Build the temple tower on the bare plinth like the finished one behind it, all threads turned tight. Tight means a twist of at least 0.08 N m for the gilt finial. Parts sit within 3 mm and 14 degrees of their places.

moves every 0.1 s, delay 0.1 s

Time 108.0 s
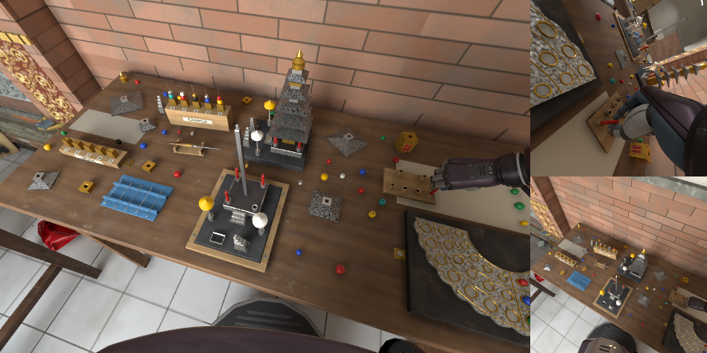C556 R601616322504594534401501511001t513530605i513550606m506536562r492534555l483533550e616550247 E507556

Rt500503499i500497499
Rt500504498i500496498m500500499r500500499l500500499
Rm500500498r500501498l500500498
hold
Rm500500498
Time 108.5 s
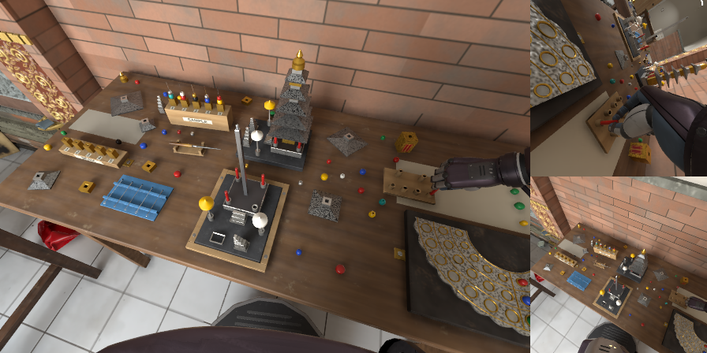C556 R601616322504594534401501512000t512532604i513548605m506536561r492534554l482533549e616550247 E507556

hold
hold
R498492500
R498484500
R497477500
R493475499
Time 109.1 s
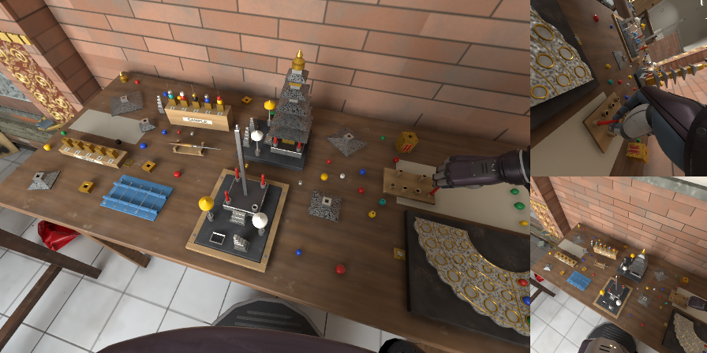C556 R601614323504594534401501512000t512532604i513548605m506537560r492534553l482533548e616550246 E507556

R481476498500499499500
R468480496
R454486495499498499500
R445490494499497499500
R440492494499497500500
